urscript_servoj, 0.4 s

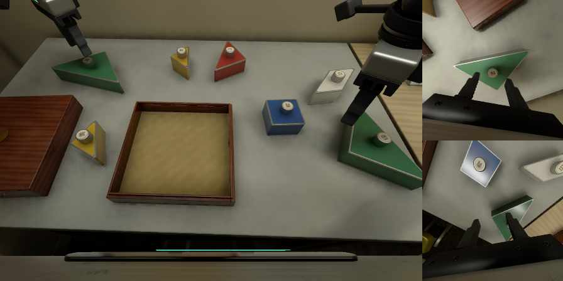R joints 97 63 -87 124 99 -102 12, 342 -256 998, -7 -8 -99, 76 -65 0, 56. L joints 98 39 -102 57 99 -88 -24, 573 333 968, 0 0 -100, 65 76 0, 56. Torso joints 400. Base. Head 0 58. Camera 109 0 1259, 53 0 -85, 0 -100 0
servoj([1.6929, 1.1053, -1.5189, 2.1600, 1.7288, -1.7831, 0.2054]) # right
rq_move(124) # right
servoj([1.7102, 0.6891, -1.7740, 0.9928, 1.7230, -1.5305, -0.4231]) # left
rq_move(125) # left
set_torso([0.400])
set_base([0.000, 0.000, 0.0000])
set_head([-0.0005, 1.0130])

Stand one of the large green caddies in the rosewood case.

servoj([1.6249, 1.3589, -1.5354, 2.1850, 1.5909, -1.7858, -0.2711]) # right
servoj([1.7091, 0.6890, -1.7748, 0.9926, 1.7224, -1.5295, -0.4228]) # left
set_base([0.000, 0.000, 0.0001])
